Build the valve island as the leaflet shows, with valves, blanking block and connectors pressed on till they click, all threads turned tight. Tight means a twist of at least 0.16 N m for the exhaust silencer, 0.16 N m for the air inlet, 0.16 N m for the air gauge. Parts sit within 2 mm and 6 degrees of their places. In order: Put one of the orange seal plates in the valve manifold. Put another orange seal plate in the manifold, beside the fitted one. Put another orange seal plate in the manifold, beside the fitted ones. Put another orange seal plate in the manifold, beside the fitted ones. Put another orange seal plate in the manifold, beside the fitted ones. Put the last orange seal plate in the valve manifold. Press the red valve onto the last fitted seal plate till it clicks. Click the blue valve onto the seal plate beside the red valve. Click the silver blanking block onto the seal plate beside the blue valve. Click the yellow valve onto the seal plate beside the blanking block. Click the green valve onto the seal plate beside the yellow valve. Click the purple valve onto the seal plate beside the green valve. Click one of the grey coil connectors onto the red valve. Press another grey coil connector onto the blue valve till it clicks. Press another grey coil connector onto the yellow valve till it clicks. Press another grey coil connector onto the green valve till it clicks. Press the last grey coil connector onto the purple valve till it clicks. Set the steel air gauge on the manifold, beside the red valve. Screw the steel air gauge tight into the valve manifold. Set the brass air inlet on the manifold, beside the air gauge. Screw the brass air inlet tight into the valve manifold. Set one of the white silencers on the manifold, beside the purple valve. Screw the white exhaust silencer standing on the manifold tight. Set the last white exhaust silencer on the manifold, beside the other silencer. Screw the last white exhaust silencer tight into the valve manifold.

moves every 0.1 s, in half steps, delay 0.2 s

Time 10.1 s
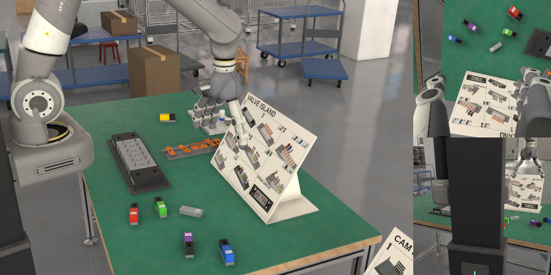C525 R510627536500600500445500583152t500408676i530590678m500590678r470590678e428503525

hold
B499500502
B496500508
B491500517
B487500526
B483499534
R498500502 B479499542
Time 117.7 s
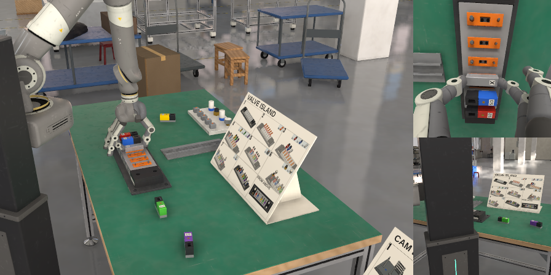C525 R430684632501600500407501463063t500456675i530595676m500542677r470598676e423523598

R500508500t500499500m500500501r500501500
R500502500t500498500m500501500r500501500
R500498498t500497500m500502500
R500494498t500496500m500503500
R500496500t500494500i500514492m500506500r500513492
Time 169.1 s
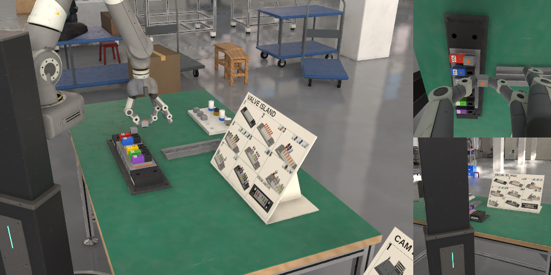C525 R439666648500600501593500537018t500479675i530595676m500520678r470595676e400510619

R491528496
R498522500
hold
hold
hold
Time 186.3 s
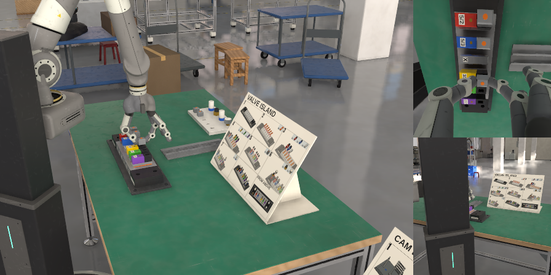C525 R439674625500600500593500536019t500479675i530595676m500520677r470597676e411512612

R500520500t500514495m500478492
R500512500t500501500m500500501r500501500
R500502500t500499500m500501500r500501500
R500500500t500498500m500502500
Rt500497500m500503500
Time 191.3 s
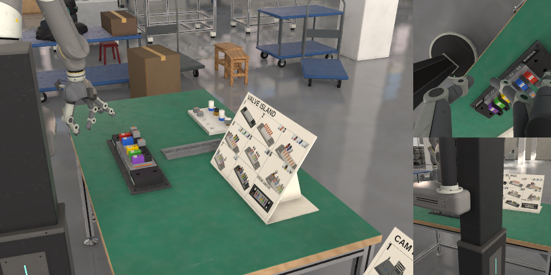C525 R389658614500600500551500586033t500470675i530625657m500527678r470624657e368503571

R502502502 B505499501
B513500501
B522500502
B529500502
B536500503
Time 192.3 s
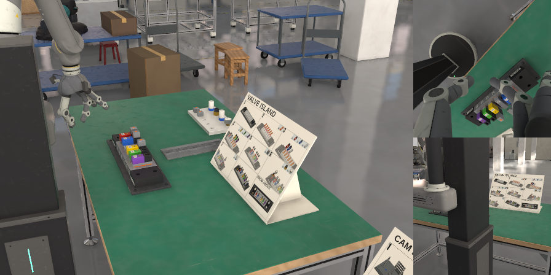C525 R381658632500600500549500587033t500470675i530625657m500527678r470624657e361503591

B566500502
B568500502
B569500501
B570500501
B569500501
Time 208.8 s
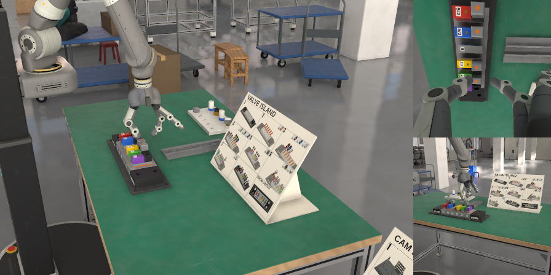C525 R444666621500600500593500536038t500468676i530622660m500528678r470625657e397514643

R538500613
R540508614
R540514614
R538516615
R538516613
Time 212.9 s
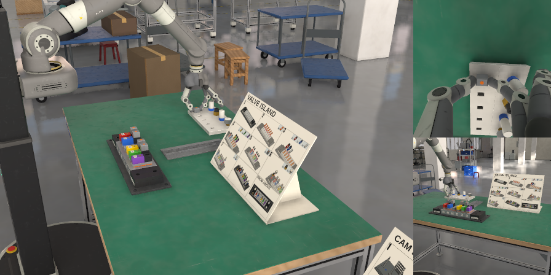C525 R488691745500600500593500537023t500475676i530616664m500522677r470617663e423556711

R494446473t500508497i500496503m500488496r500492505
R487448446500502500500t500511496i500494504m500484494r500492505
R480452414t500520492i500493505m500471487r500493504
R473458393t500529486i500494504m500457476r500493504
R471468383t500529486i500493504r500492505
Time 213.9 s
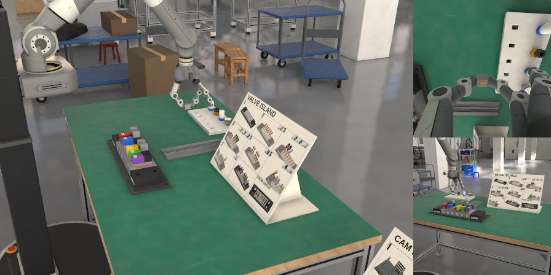C525 R477671704500600500593499536019t500478675i530603673m500520677r470596675e414529689

R468486378i500495502
R466486378498498502500
R466486378
R468486378
R471486379
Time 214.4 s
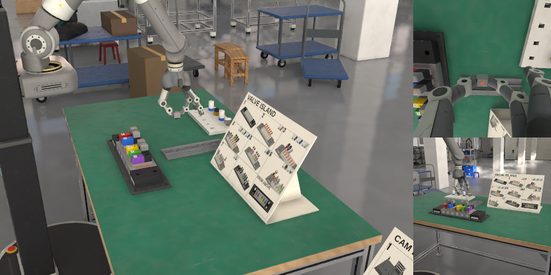C525 R468667670500600500593500537019t500478675i530596676m500520677r470595676e409520671

R471486379
R470486378
R470488378
R471490379
R467494384
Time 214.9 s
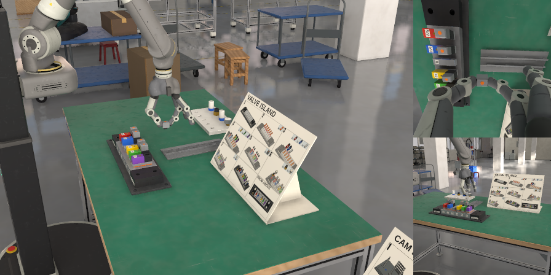C525 R459663636500600500593500537019t500478675i530595676m500520677r470595676e403516653

R460504398
R456514417
R462528447
R474538473
R485538489
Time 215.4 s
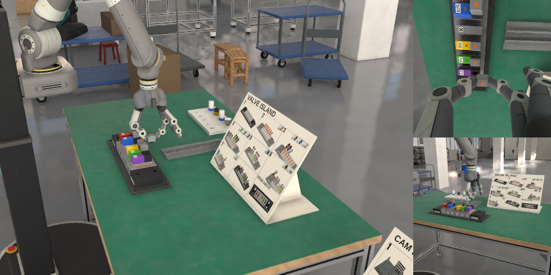C525 R450664610499600500593501537019t500478675i530595676m500520677r470595676e399516639

R495528497
R498516500
hold
hold
hold
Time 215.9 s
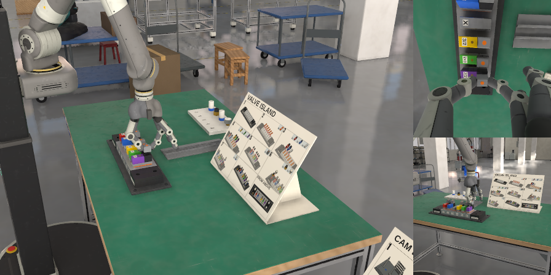C525 R446672606499600500593501537019t500478675i530595676m500520677r470595676e402520634

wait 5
R500502500503500493500
R500502498504500489500
R498504498
R500506500502500498500
R500510502
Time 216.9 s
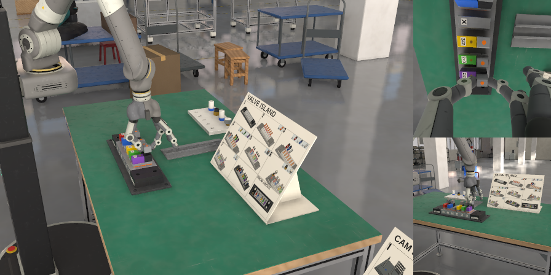C525 R446672606504600501593496537019t500478675i530595676m500520677r470595676e400519632

R500510500
R498508500
hold
hold
R500508500
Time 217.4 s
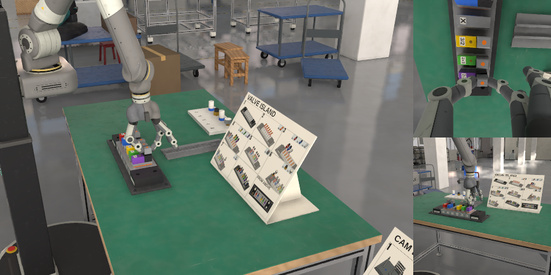C525 R446674606505600501593495537019t500478675i530595676m500520677r470595676e400520631

R498512500
R498516500
R498522502
R498522502t500520492m500468485
R498518502t500506498m500490497
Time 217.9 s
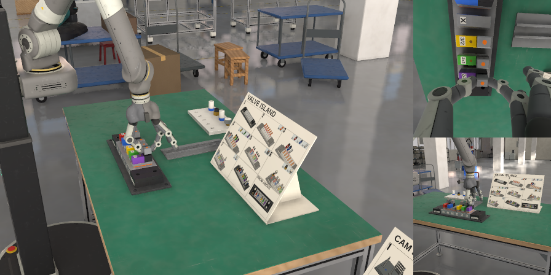C525 R446674606505600501593495537018t500478674i530595676m500520677r470595676e400520630

R500512502t500499500m500501501
R500510502t500498500m500502501
R500508502t500497500m500503500
Rt500497500m500502500
Rt500497500m500502500
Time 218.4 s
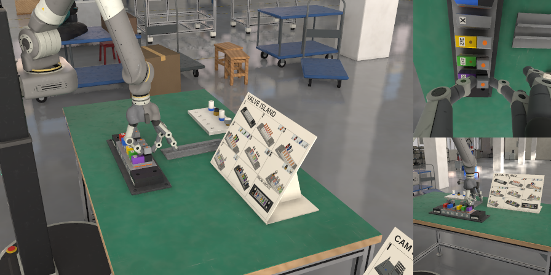C525 R446676606504600502593495537024t500476674i530595676m500523678r470595676e401521630

Ri500505497m500502500r500505497
Rt500498501i500516491m500502500r500517491
Rt500498501i500520488m500502500r500520489
R500498500498500500500t500498501i500517489r500517489
R500494502492500500500t500498501i500509494
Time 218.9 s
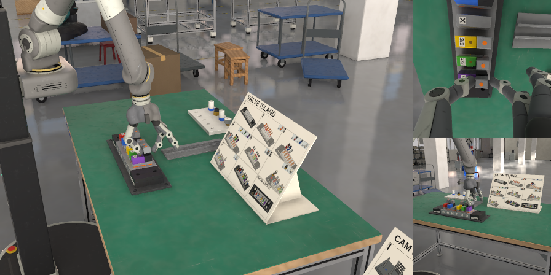C525 R446676606504600502593495537029t500473675i530601673m500526677r470601673e401521630

R501490506488500501500i500506496r500505496
R499490506484502501500i500506496r500508493
R501492504486502501500t500499500i500505496
R500496502492500500500i500504497r500508493
Rr500509492
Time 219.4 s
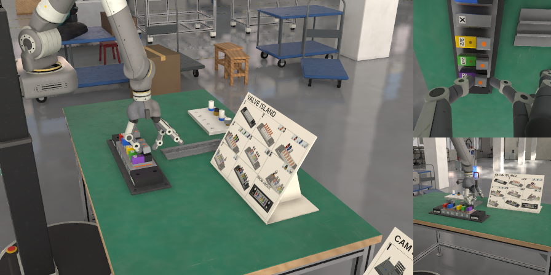C525 R446674607504600493593499537032t500471676i530620661m500527678r470617664e403519638

Ri500504496r500508493
Rt500507500i500503497m500494500r500503497
Rt500512500m500489500
Rt500508500m500493500
Rt500506498i500502498m500491497r500498501
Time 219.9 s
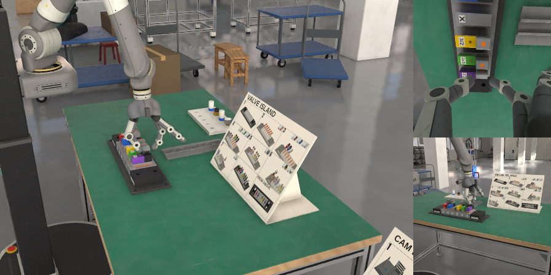C525 R446673607504599490593500537028t500473676i530622660m500524678r470624657e403519641

Rt500506497i500499500m500490496r500494505
Rt500504498i500499501m500494498r500494505
R500500500i500499500
R500498500502500502500t500502500i500501499m500497500r500495504
R500496498507500503500t500503500i500499500m500495499r500494504
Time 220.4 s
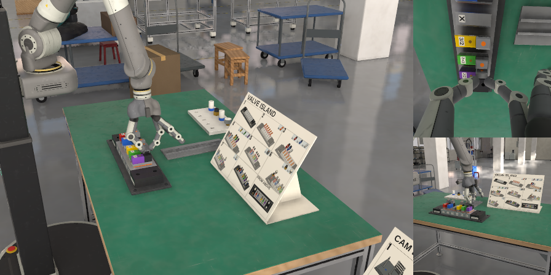C525 R446673607504599490593500537010t500482674i530618663m500515676r470619662e403519641

R501496496513500505500t500503499i500494504m500495498r500494504
R501496494518500506500t500503499i500493505m500494498r500494504
Rt500503499i500493505m500495498r500495504
Rt500504499i500493505m500494498r500495503
Ri500492505r500494504
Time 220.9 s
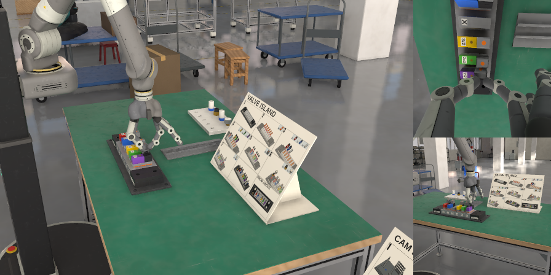C525 R447672606500600499593500537005t500484674i530613666m500512675r470611667e402520635

Ri500492505r500492504
Rt500503499i500493504m500496498r500492505
Rt500502499i500493503m500497499r500492504
Ri500495503m500498499r500494503
Ri500495502r500495502
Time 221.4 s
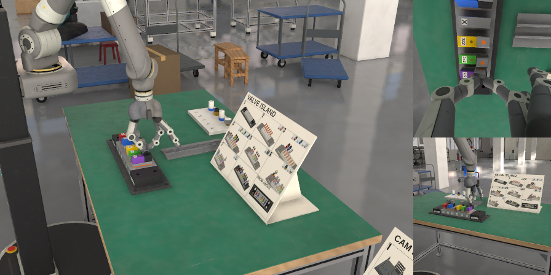C525 R447672606500600500593500537004t500484674i530602673m500511675r470601673e402520634

Rt500501499i500496502m500499499
hold
R500498500i500501500m500499500r500501500
R500496500t500495501i500511494m500505501r500511494
R500494500t500488502i500519489m500514503r500517491
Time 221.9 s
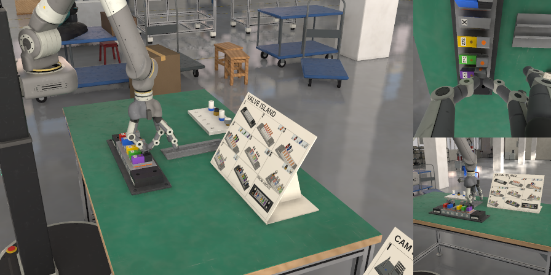C525 R447672606500600500593500537005t500484674i530595676m500512675r470595676e402520634

R498492500t500485502i500520488m500517503r500521487
R498494500i500518487r500519487
R498496502i500512490r500513490
R498498502r500507494
hold
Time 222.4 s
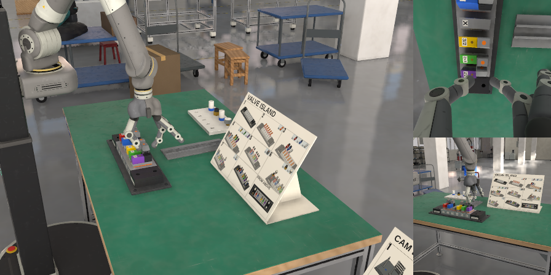C525 R446671606501600500593500537034t500470676i530619661m500528678r470620661e401519635

R498500500
Rr500502498
hold
Rr500503497
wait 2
R497502505489500496500
R496502509476500493500
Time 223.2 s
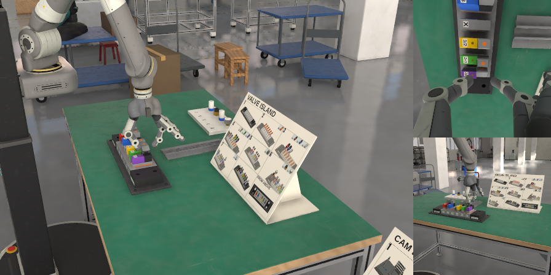C525 R446671606500600500593500537037t500468676i530625657m500529678r470622659e400518635

R495502515474500491500
R497502513476500491500
R496504509478500490500
R496506509478500492500
R496508511478500492500
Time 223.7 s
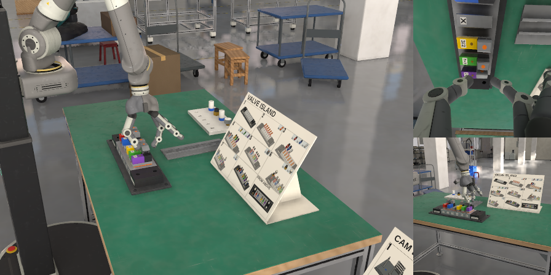C525 R445671608507598483593500537037t500468676i530625657m500529678r470622659e403517648

R496506511478500492500
R496506509478500492500
R496508509476500491500
R496508509476500491500r500504496
R498508509474498491500
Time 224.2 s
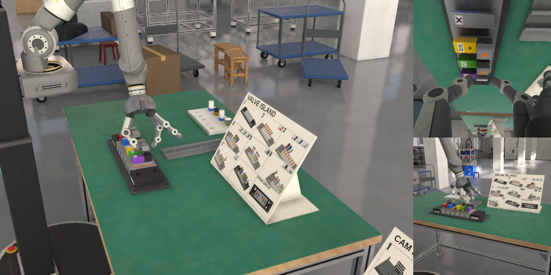C525 R444673611515591462593500536037t500468676i530625657m500529678r470622659e410521672

R497512507472498492500
R497512507474500491500
R499510504478500492500
R498506500485500495500
hold
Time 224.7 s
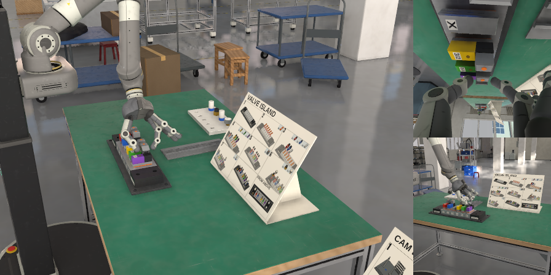C525 R444676612522579443593500536037t500468676i530625657m500529678r470622659e415538704

R500502500498500498500
hold
Rt500507500m500492500r500502498
Rt500512500m500487500
Rt500512500
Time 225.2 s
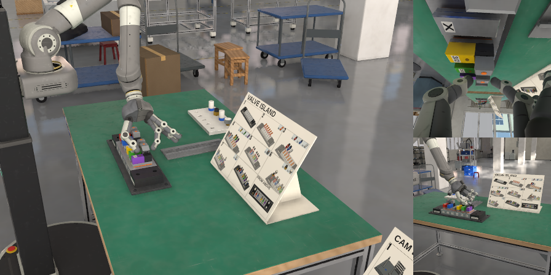C525 R444676612524576439593500536037t500468676i530625657m500529678r470622659e415546713

Rt500506498i500499501m500491497
Rt500514494i500495504m500476489r500500499
Rt500524488i500493506m500461478r500496503
Rt500528486i500492506m500458475r500494505
Ri500492506m500457475r500494504
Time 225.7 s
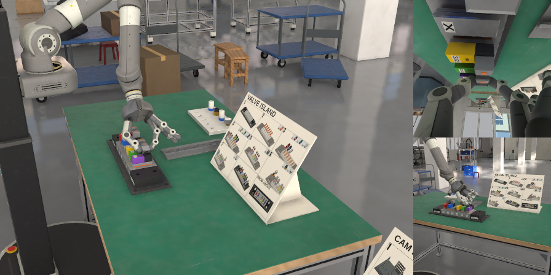C525 R444676612524576439593500536020t500477676i530622659m500520678r470619662e415546714

Ri500492506r500496503
Ri500492505r500496502
Ri500492505r500494503
Ri500492505r500496503
Ri500492505r500493504
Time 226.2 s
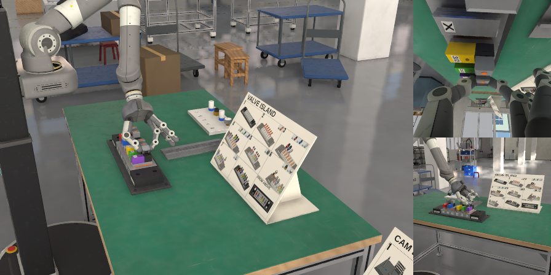C525 R444677612524576439593500536019t500478675i530611667m500520678r470610669e415546714

R500496500i500492504
R500492498502500502500i500491504r500501499
R499490496509500504500
R501488494518500508500
R502486491524500509500
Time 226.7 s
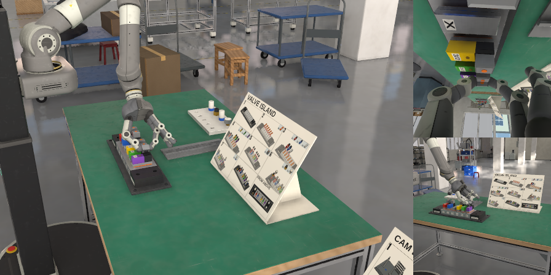C525 R444675612523577440593500537019t500478675i530597675m500520678r470600675e415545712

R504488491526500509500
R506490491526500509500
R506490491525500511500
R506492491524500509500
R504494491524500507500
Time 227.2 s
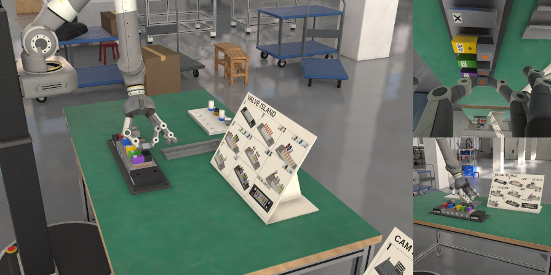C525 R444673610516590459593500537019t500478675i530595675m500520678r470603673e412526684

R504494491524500509500e472476397
R504496491524500509500e476486407
R507498492526502509500e479494410
R506500489529502510500e484502415
R506500489535500511500e488512413
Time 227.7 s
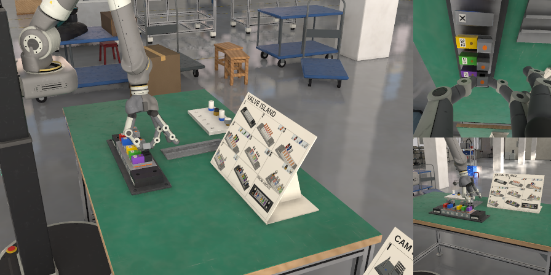C525 R445672608508597479593501537019t500478675i530595675m500520678r470603673e406517656

R506502491537500513500e494520411
R504504491538500515500
R504504491538500515500
R505504493537500513500
R503504495533502509500
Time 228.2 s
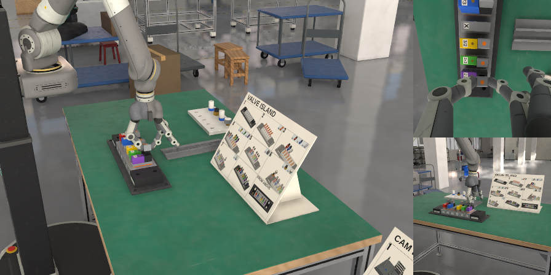C525 R446672606495599509593501537019t500478675i530595675m500520678r470603673e404521634

R502506498524502507500
R500504498515500505500
R500502500
hold
hold
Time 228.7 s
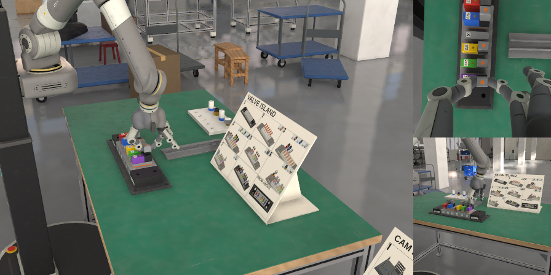C525 R447673605488594531593500537019t500478675i530595675m500520678r470603673e406530621

hold
hold
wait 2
R498502500504504499500
R498506498508506498500
R498508498505504497500
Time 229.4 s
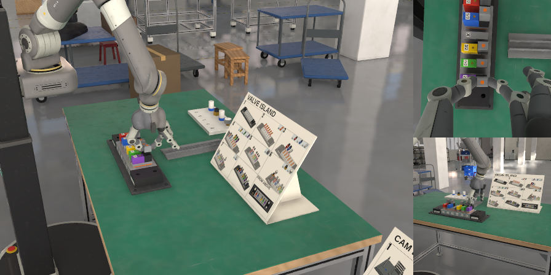C525 R447673605488594532593499537019t500478675i530595675m500520678r470603673e406530621

R500506500504502497500
R500502502
hold
hold
hold
hold
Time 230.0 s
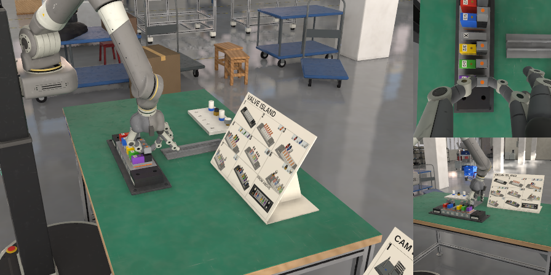C525 R447674605491593536594496534019t500478675i530595675m500520678r470603673e405532617

R498500498
hold
R500502498
R500504500t500526488i500499501m500456474
R500506500
R500508500
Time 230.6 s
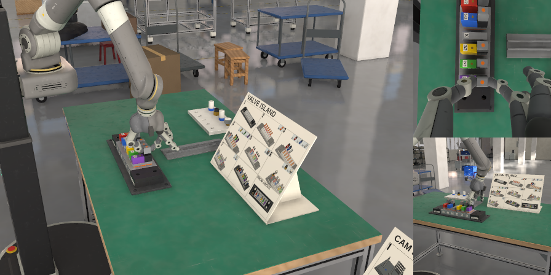C525 R446674605491593536594496534019t500478675i530595675m500520678r470603673e405532617

hold
R500506500
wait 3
R500504502
R500506502
R500512502
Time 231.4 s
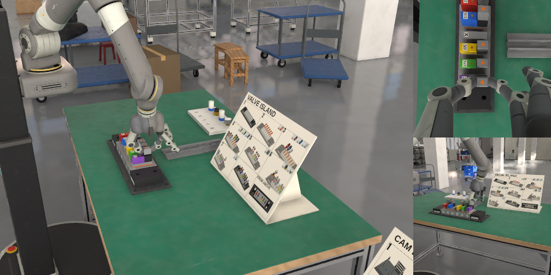C525 R446675605491593536594496534019t500478675i530594676m500520678r470603673e405533617

R500516502
R500518500
R500518500
Rt500527487m500457475
hold
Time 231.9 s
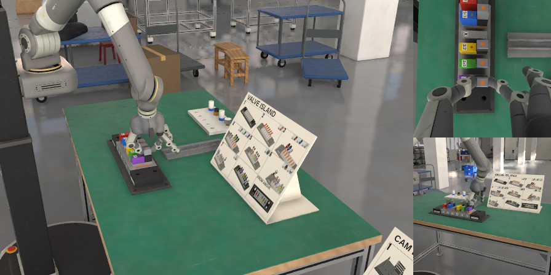C525 R447676605491593536594497534019t500478674i530594676m500520678r470603673e406533617

R500500500500500500500
hold
R500502500
hold
hold
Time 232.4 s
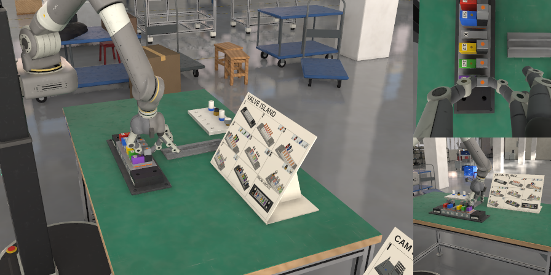C525 R447676605490593536594497534019t500478674i530594676m500520678r470603673e406533617

hold
R500504500
R500508500
R500512500500498498500
R500518500
hold
R500512500
R500508500
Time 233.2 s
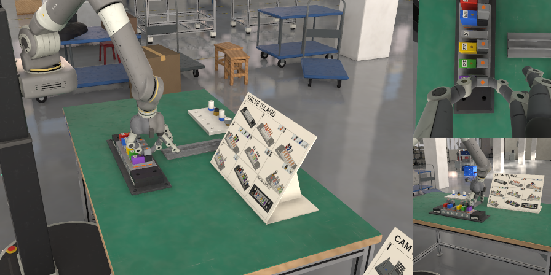C525 R446676605490593535594497534019t500478674i530594676m500520678r470603673e406533617

R500504500
hold
R500504500500500498500
hold
hold
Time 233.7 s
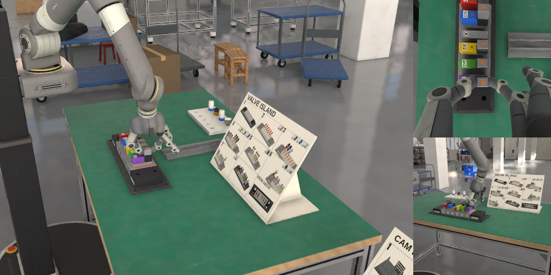C525 R446676605490593535594497534019t500478674i530594676m500520678r470603673e406533617

Rt500515495m500474489r500503498
R500500500498500498500t500501500m500497500r500501500
R500500502489498496500t500499500m500501500
R499498504478498492500t500498500m500502500
R499498506469498490500t500496500m500502499r500500501
R497496507465498491500r500498501
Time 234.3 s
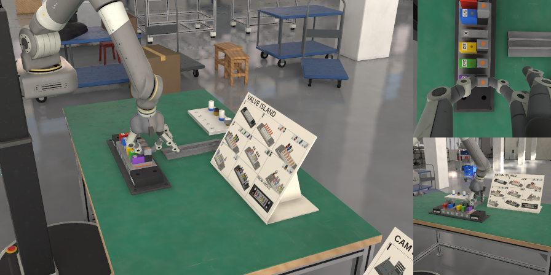C525 R447676605491594532594497535022t500477674i530594676m500522679r470603673e405531619

R497496507465496491500t500497500i500504498m500503500r500501500
R499496506470496492500t500500499m500503500r500501500
R501496504481498496500t500500501i500511495r500508495
Rt500499501i500518490r500511492
Rt500498502i500519488m500501500r500515488
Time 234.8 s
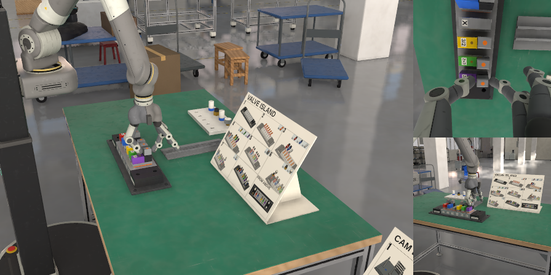C525 R446675606500600503593499537029t500473674i530597675m500526678r470604673e405522634

Rt500497501i500515490r500513490
Rt500502501i500512490m500496500r500515488
Rt500510500i500508493m500488500
Rt500507498i500502498m500489497r500506494
Rt500502500i500502498m500498500r500503497
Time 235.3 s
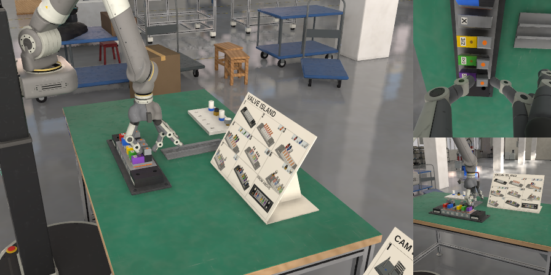C525 R446675606500600500593500538032t500472676i530620661m500527678r470617664e405521637

Rt500509497i500499501m500485495r500500499
Rt500520492i500494505m500469486r500494505
Rt500530486i500492506m500455475r500492506
Ri500492506m500456475r500492506
Rt500530486i500492506r500492506
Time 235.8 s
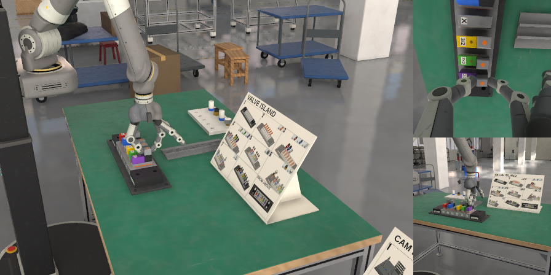C525 R446675606500600500593500538020t500477676i530622659m500520678r470622659e405521637

Ri500492505r500492505
Rt500529486i500492505r500492505
Ri500492505r500492505
Ri500492505r500493504
Ri500492504r500493504
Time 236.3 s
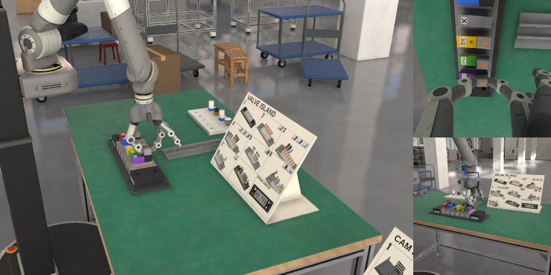C525 R446675606500600500593500538019t500478675i530609668m500520678r470609668e405521637

Ri500492504r500493504
Ri500493504r500494503
Rr500494503
hold
hold
